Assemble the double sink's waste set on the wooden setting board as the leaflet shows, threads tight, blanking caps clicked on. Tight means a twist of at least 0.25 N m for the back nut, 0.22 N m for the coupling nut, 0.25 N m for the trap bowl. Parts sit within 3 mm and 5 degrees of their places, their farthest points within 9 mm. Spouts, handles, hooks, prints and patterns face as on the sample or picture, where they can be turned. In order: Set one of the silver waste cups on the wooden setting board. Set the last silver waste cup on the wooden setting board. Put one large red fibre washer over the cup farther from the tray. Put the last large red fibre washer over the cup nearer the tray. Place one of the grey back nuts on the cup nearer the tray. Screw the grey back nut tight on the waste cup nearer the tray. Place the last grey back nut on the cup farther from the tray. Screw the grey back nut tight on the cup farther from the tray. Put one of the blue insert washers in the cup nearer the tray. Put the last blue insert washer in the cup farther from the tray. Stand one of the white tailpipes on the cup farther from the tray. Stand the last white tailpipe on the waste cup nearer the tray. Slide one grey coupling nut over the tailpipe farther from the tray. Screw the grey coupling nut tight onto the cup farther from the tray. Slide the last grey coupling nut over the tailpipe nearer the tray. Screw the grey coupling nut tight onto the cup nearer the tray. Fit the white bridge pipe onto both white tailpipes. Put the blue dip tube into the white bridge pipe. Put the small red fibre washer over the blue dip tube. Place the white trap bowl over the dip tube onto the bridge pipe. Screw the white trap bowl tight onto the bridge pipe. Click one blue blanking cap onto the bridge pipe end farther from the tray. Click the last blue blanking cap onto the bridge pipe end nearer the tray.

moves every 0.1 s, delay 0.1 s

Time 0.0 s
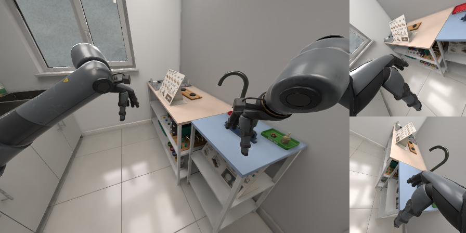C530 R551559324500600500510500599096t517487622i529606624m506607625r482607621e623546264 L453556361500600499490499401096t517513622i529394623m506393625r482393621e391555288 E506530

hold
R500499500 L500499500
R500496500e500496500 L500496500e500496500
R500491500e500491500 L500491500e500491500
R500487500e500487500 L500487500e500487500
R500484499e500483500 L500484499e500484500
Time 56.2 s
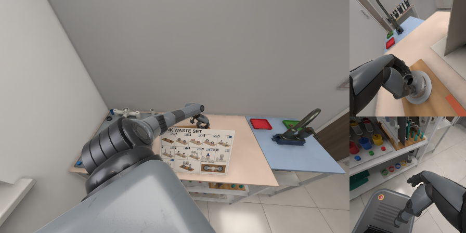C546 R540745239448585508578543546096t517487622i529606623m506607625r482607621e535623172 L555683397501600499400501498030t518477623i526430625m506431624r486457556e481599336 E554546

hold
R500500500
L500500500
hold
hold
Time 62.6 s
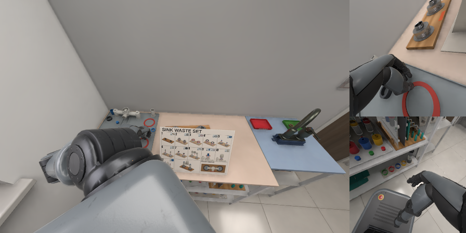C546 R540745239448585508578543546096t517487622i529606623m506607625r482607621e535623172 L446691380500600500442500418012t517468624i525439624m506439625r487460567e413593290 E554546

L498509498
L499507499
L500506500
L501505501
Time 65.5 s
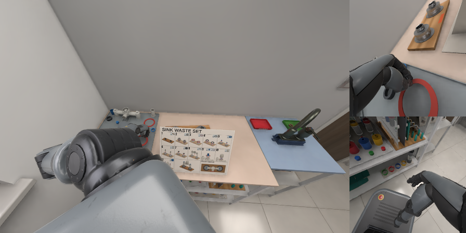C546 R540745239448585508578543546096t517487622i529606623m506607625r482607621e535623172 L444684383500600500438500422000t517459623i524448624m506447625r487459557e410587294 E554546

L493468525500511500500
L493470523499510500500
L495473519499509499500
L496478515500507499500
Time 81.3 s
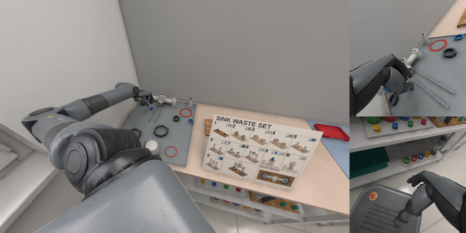C546 R540746239448585508578543546096t517487622i529606623m506607625r482607621e537623173 L454634414510599510438514423012t516467624i525439625m506439624r487460567e408567310 E554546

R500520500e500521500 L500521500e500521500
R500519500e498520499 L500520500e500520500
R500515500e494519495 L500515500e499518499
R500510500e494514495 L500509500e499512499
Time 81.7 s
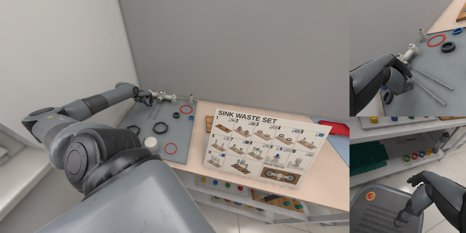C546 R540745239448585509578543546096t517487622i529606623m506607625r482607621e535623172 L454633414510599510438514423012t516467624i525439625m506439624r487460567e407567309 E554546

hold
hold
hold
hold
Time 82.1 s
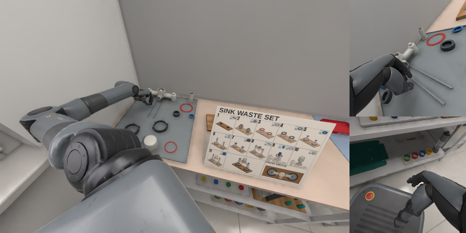C546 R540745239448585508578543546096t517487622i529606623m506607625r482607621e535623172 L454632414510599510438514423012t516467624i525439625m506439624r487460567e407567309 E554546

hold
L514500498499496500500e501507498
L529499497498491500500e503512500
L541499496498487500500e506513504
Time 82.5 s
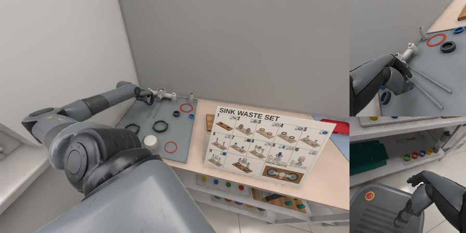C546 R540745239448585508578543546096t517487622i529606623m506607625r482607621e535623172 L460632413509599509443512419012t516468624i525439625m506439624r487460567e408569310 E554546

L548498496498484500500e510518508
L552498497498483500500
L552498500498483500500
L551497505497483501500
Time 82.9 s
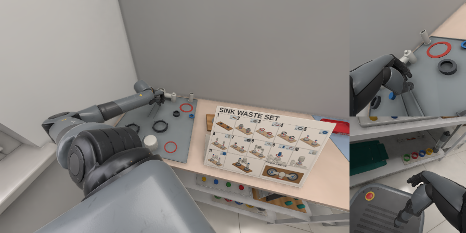C546 R540744239448585508578543546096t517487622i529606623m506607625r482607621e535623172 L482631412507600507464509407012t516468624i525439625m506439624r487460567e415578315 E554546

L550497509497484501500
L548497515498484501500
L547498520498483501500
L546498525497483501500
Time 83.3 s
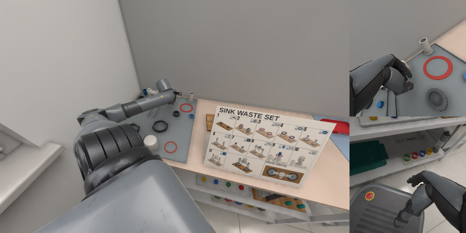C546 R540745239448585508578543546096t517487622i529606623m506607625r482607621e535623172 L503630418503600504488504401012t516468624i525439625m506439624r487460567e431585330 E554546

L544498527497484501500
L542502527498485501500
L538508524498486501500
L526517515499490501500
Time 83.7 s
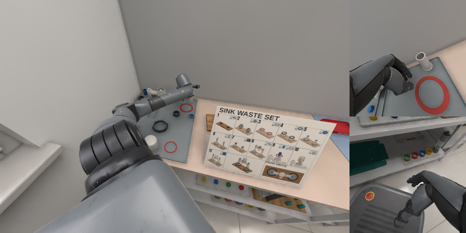C546 R540745239448585508578543546096t517487622i529606623m506607625r482607621e534623172 L520632430500600500511500401012t516467624i525439625m506439624r487460567e457588342 E554546

L512523507500495500500
L503520502
L500512500
L499506500
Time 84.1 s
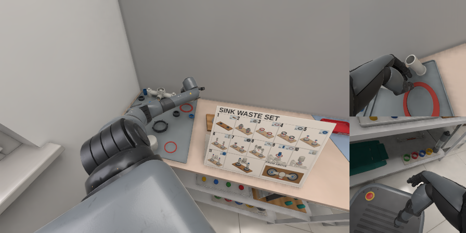C546 R540745239448585508578543546096t517487622i529606623m506607625r482607621e535623172 L523640431500600500516500401012t516468624i525439625m506439624r487460567e464590342 E554546

hold
L501501500
hold
hold
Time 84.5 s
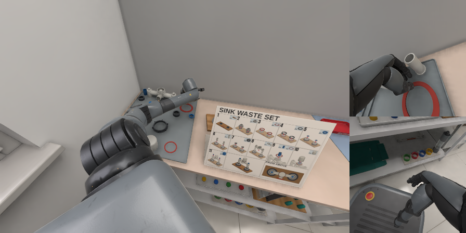C546 R540745239448585508578543546096t517487622i529606623m506607625r482607621e535623172 L523641432500600500515500401012t516468624i525439625m506439624r487460567e463591342 E554546

hold
L500504498
L500509498
L500510498
L500508500
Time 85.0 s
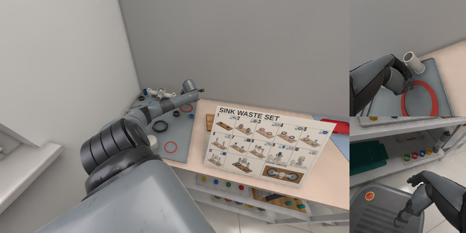C546 R540745239448585508578543546096t517487622i529606623m506607625r482607621e535623172 L523643431500600500515500401012t516468624i525439625m506439624r487460567e464592341 E554546

L499506500
L500505500
L500504500
L500504500
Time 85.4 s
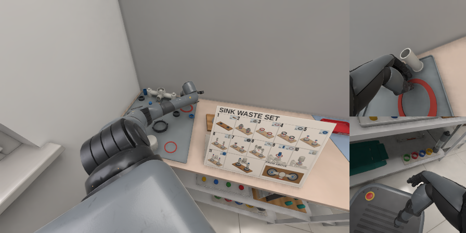C546 R540745239448585508578543546096t517487622i529606623m506607625r482607621e535623172 L523645431500600500515500401012t516468624i525439625m506439624r487460567e464592341 E554546

L500505500
Lt501500500
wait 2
Lt501495500i500505500m500505500
hold
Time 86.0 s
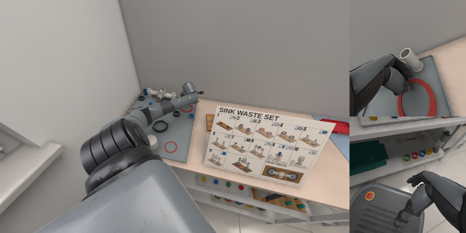C546 R540745240448585509578543546096t517487622i529606623m506607625r482607621e535623172 L523645431501600500515500401011t516467623i525439625m506440624r487460567e464592341 E554546

Li499505500m500505500
Lt501494500i499506500m500505500
Lt501494500i499505500m500505500
Lt501493500m500501500
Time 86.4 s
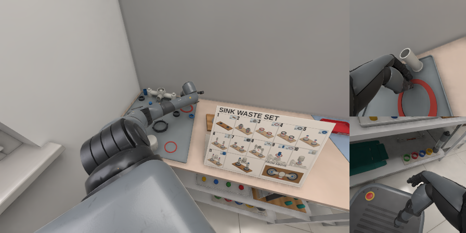C546 R540745240448585509578543546096t517487622i529606623m506607625r482607621e535623172 L523645431501600500515500401002t516465625i524446625m506446625r487460567e464592341 E554546

Lt501494498i500503499m500502499
Lt501489496i500505498m500505498r500500498
Lt502485495i499507498m500508497r500500497
hold
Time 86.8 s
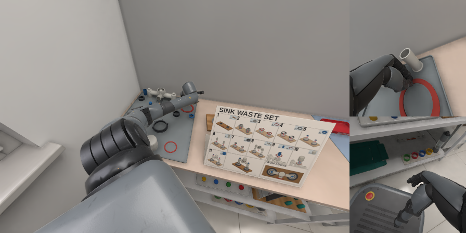C546 R540745239448585509578543546096t517487622i529606623m506607625r482607621e535623172 L523645431500600500515500401000t516461623i524450624m506448624r487460565e464592341 E554546

L499503500r500500497
L499500500r500500497
L499496500
L500492500r500500497
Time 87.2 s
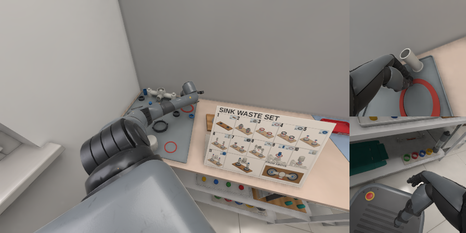C546 R540745239448585508578543546096t517487622i529606623m506607625r482607621e534623171 L523645431500600500515500401000t516460624i524450625m506448625r487460562e464592340 E554546

L500491500
L500494499r500500497
Lr500499498
L500500500r500499498
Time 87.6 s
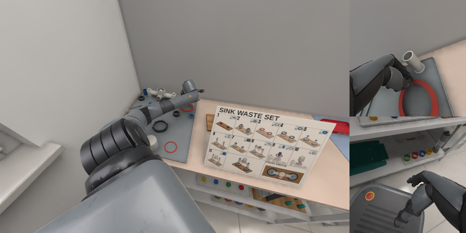C546 R540745239448585508578543546096t517487622i529606623m506607625r482607621e535623172 L523642431500600500515500401000t516460624i524450625m506448625r487459558e463592341 E554546

hold
L500493500e498495503
L500479500r500499499
L500470499500504500500
L500468499500511500500
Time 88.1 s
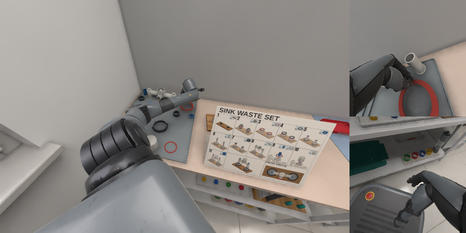C546 R540745239448585508578543546096t517487622i529606623m506607625r482607621e535623172 L523637431500600500515500401000t516460624i524450625m506448625r487458557e461589342 E554546

L502471498500517500500
L504473496500519500500
L508476491500519500500
L513480487500519500500
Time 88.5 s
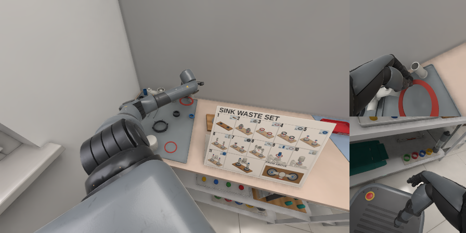C546 R540745239448585508578543546096t517487622i529606623m506607625r482607621e535623172 L525624430500600500490500400000t516460624i524450625m506448625r486458557e455584343 E554546

L518485483500519500500
L519490482500518500500
L520495481500518500500
L521497480500519500500e497495501
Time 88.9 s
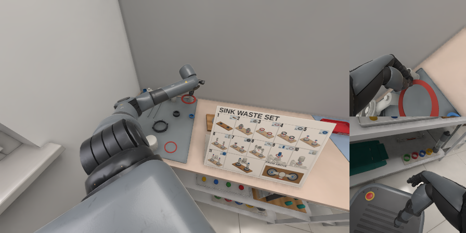C546 R540745239448585508578543546096t517487622i529606623m506607625r482607621e535623172 L532619422500600500463500407000t516460624i524450625m506448625r486458557e452582343 E554546

L521499480499519500500
L520500481499518500500
L521501480500519500500
L521501480500519500500
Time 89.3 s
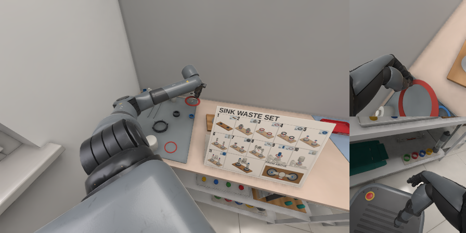C546 R540745239448585508578543546096t517487622i529606623m506607625r482607621e535623172 L541619414500600500438500421000t516460624i524450625m506448625r486458557e453581344 E554546

L521501480500519500500
L521501480500519500500
L520501480500518500500
L520500481500518500500
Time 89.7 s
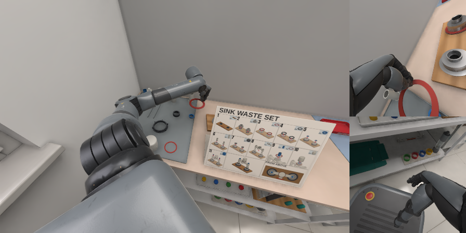C546 R540745239448585508578543546096t517487622i529606623m506607625r482607621e535623172 L550619405500600500418500442000t516460624i524450625m506448625r486458557e455581344 E554546

L520500481500519500500
L521501480499519500500
L521501480499518500500
L521501480500518500500
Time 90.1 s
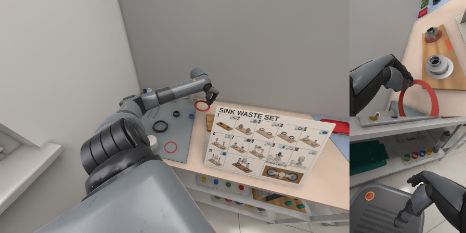C546 R540745239448585508578543546096t517487622i529606623m506607625r482607621e535623172 L559620397500600500406500467000t516460624i524450625m506448625r486458557e461582346 E554546

L520500481500519500500
L520501480500519500500
L520501481500518500500
L521501480500519500500
